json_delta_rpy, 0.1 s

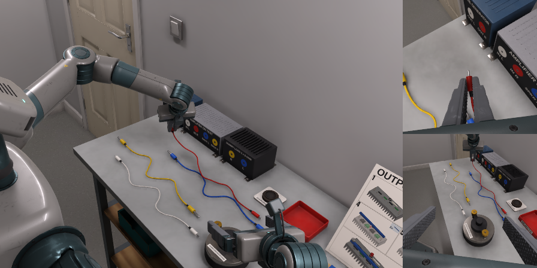R 451 -281 291, 32 78 -53, 89 -44 -10, 128. L 727 352 90, 21 49 -85, 91 -41 -1, 10. Base. Camera -30 -678 974, 54 61 -58, 77 -64 3

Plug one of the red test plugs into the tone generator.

{"left": {"position": {"x": 1.9, "y": 7.2, "z": 4.0}, "rotation": {"roll": 0.1, "pitch": 0.0, "yaw": -3.8}, "grip": 0.00}}
